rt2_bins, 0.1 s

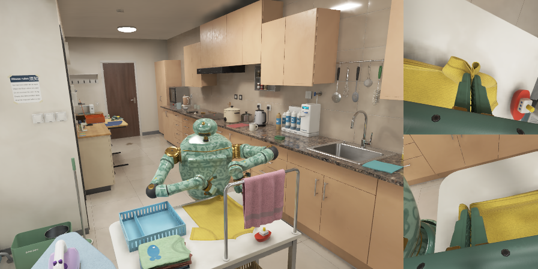R 323 73 52, -28 77 -58, 94 34 -1, 4. L 544 185 97, 14 32 -94, 88 39 26, 4. Base. Camera 1888 -213 824, -97 10 -22, 11 99 -3

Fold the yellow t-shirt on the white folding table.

0 129 127 128 128 128 128 242 130 122 127 133 126 128 242 128 128 128
